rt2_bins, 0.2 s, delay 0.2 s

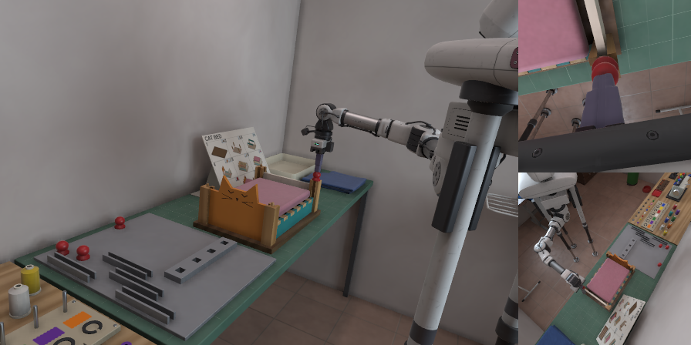R 855 -7 956, 0 0 -100, 62 -79 0, 0. Base. Camera -351 791 1318, 88 -40 -27, -38 -92 10

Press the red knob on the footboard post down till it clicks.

0 132 129 154 124 134 161 162 128 128 128
